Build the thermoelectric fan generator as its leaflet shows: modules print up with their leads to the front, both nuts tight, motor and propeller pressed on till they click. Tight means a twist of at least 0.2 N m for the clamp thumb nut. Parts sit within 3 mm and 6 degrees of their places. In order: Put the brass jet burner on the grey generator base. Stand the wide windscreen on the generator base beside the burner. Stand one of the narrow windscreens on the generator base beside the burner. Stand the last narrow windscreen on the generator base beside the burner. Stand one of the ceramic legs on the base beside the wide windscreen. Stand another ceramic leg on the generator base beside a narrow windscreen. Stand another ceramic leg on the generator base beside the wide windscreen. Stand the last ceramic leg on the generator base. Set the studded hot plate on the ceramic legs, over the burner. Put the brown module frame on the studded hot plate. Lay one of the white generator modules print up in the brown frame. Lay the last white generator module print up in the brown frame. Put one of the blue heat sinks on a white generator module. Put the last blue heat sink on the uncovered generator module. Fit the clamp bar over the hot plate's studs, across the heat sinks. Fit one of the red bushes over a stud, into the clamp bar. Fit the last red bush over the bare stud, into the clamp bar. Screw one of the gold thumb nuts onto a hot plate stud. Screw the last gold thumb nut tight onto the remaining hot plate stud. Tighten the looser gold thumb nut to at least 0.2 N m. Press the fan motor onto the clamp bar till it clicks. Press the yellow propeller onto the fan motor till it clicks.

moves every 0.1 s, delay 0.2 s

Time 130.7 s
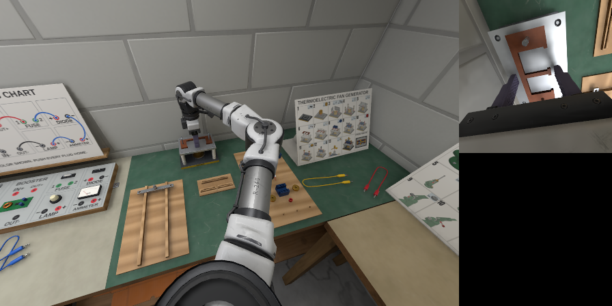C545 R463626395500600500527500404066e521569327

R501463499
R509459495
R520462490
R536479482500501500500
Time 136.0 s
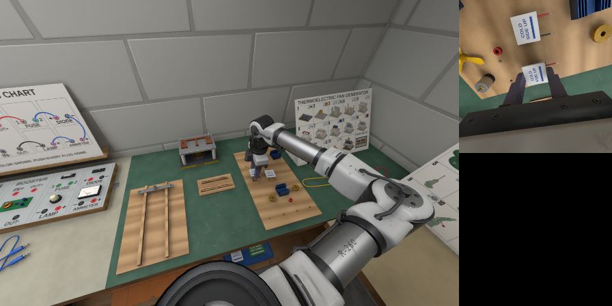C545 R525637361500600500517500401039e575576285

R460472518500498500500
R454476521500498500500
R451479522500498500500
R449483522
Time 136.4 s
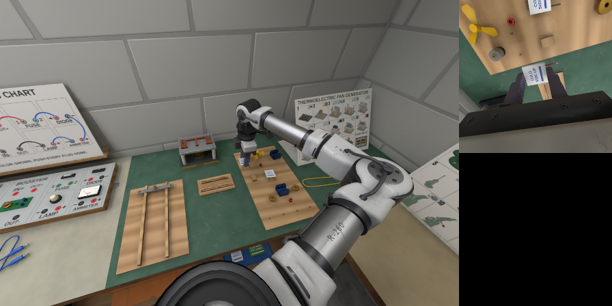C545 R511628368500600500519500402039e566570297

R449485523500498500500
R449487524
R448489524501498500500
R448490524
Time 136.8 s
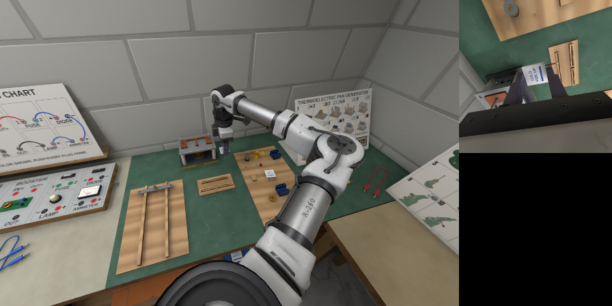C545 R491621378500600499522499402039e551566311

R448491524501498500500
R451495522
R456500520501498500500
R466506516
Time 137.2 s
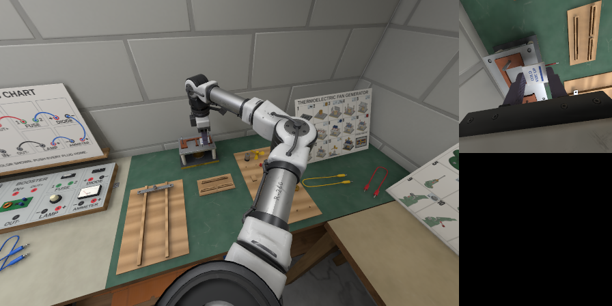C545 R469618387500600500524500403039e531565323

R475509512500499501500
R485512507500499501500
R492512504
R497511502501499500500
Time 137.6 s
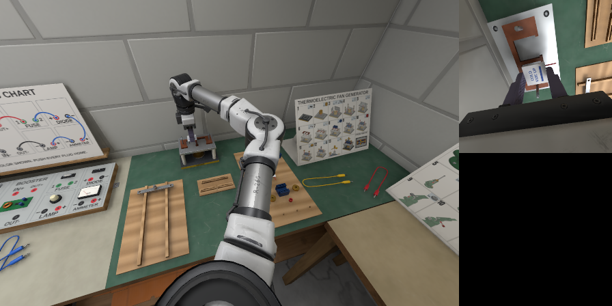C545 R458621393500600500526500403039e519567327

R499508501
R500505500
hold
hold
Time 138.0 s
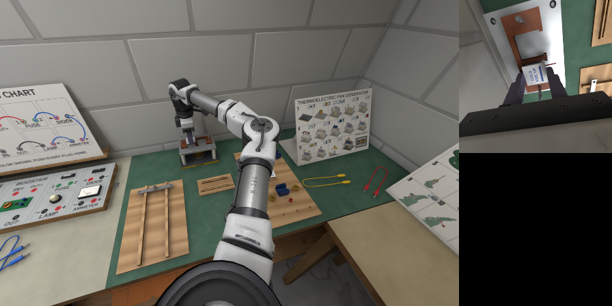C545 R457625393500600500527501404039e519569327

hold
R500500500
R500502500
R500504500
R499506500
R499505500
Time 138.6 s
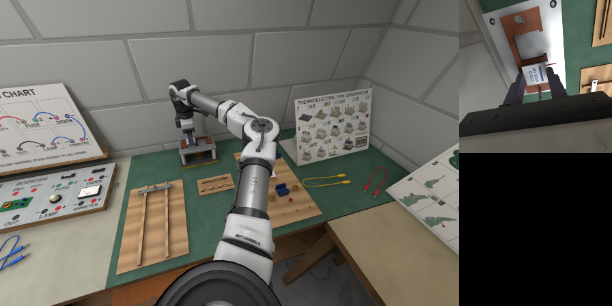C545 R457626393500600500527501404039e519570327

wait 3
R500500500500500500515
R500500500500500500513
hold
hold
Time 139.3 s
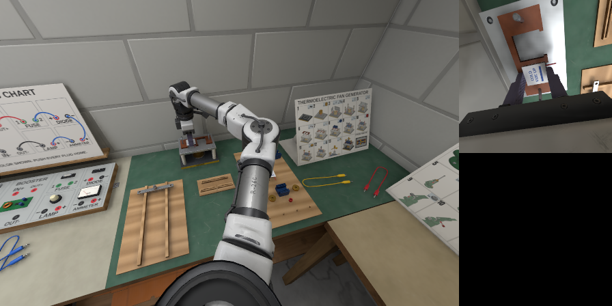C545 R457627393500600500527501404039e519570328

hold
hold
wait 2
R500496500
R500490500
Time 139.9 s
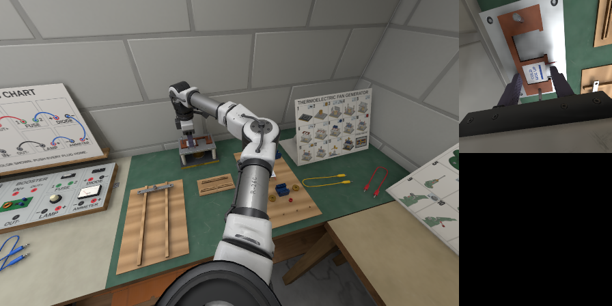C545 R457627393500600500527501404052e519570328

R500484500
R500479500
R502472499
R506467498
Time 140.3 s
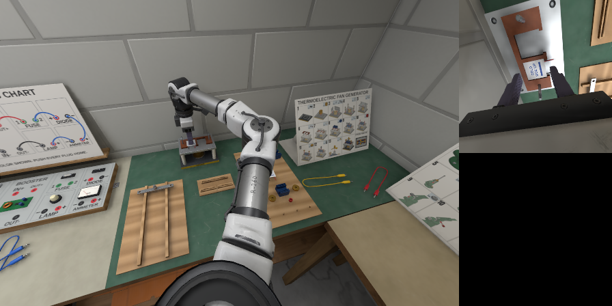C545 R457621393500600500527501404052e518567327

R522471493500501500500
R539480487
R551493483499502500500e547499483
R554503482
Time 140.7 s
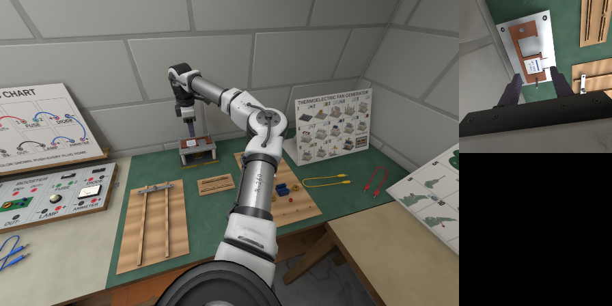C545 R468609389500600501526501403052e526561324

R554511482499502500500
R554514482500502500500
R553515482500502500500
R553516482499502499500
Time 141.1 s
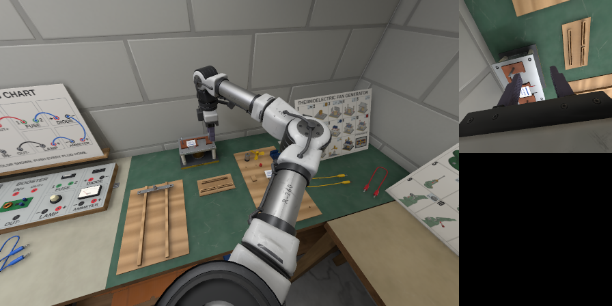C543 R489611389499600501524501403052e548562321

R553516483499502499500
R553516483499502500500
R553516482500502500500
R552517482500503500500
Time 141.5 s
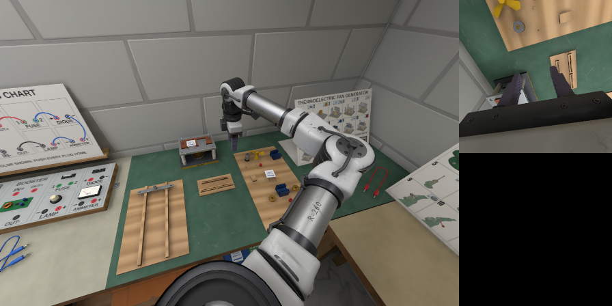C543 R514618381499600500520500402052e563565309

R552519483
R551521483499502500500
R546523484499502500500
R539523487500502499500
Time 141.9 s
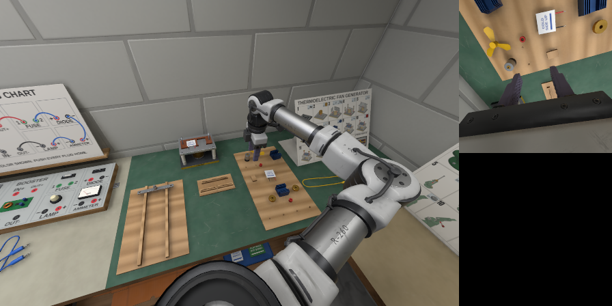C543 R532625374499600500518500402052e575569295

R529523491500502499500
R520521493500502500500
R512517496
R506514498500501500500
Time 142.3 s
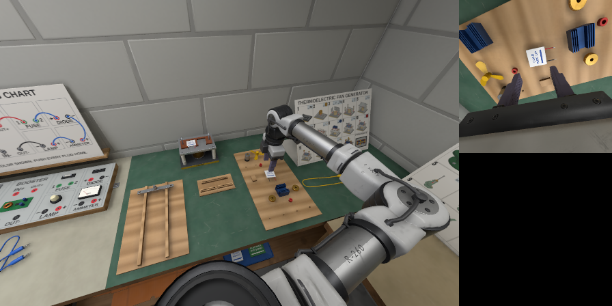C543 R545634370500600500515500401052e580574287

R503511500
R501508500
R500504500
hold
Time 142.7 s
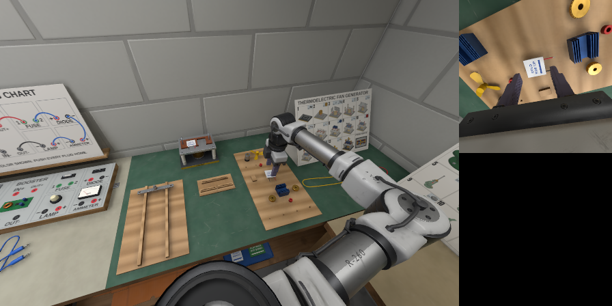C543 R547639369500600500514500401052e580576286

hold
R500504500
R500507500
R500509500
R500509501
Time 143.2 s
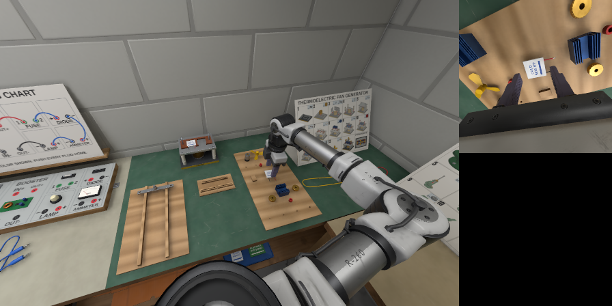C543 R547640369500600500514500401052e580577286

R501509500
R501507500
R500505500
R500503500
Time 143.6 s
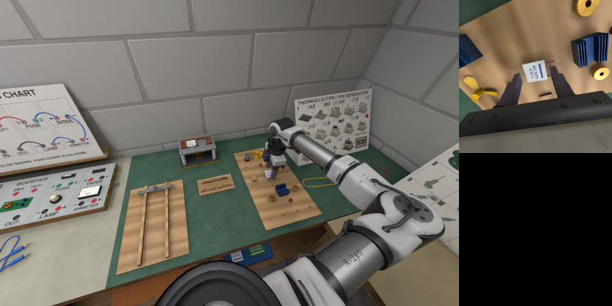C543 R547644369500600500514500401052e580579286

R500502500
hold
hold
hold
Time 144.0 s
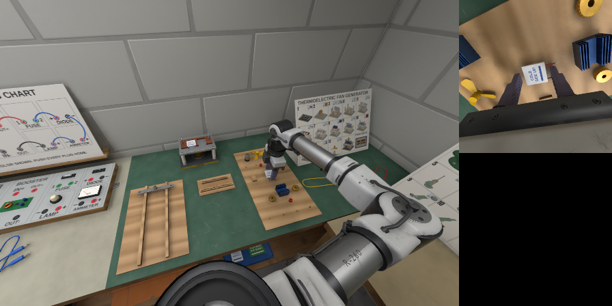C543 R547645369500600500514500401052e580579286

R500500500500500500482
hold
hold
hold
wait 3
